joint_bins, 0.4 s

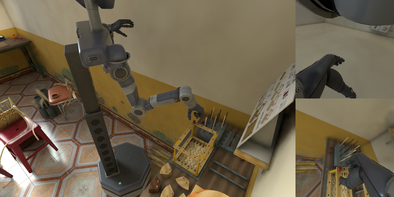R joints 5 20 27 96 6 -90 -32, 470 -349 217, -13 0 -99, 99 0 -13, 21, tips 15 26 124, 13 80 127, 6 44 75, -10 40 66, -22 39 59. L joints 91 33 6 135 118 -94 -41, 281 317 601, 89 -2 -45, -35 58 -73, 96, tips 15 12 123, 21 -106 124, 4 -106 125, -13 -107 122, -28 -104 102. Torso joints 763. Base. Camera -33 -979 980, 25 75 -62, 94 -35 -5

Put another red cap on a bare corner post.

128 129 128 128 128 127 128 41 128 128 128 129 123 127 128 128 128 128 128 128 128 128 128 128 128 128 128 128 128 128 255 128 128 128 128 128 128 128 128 128 128 128 128 128 128 128 128 128 128 128
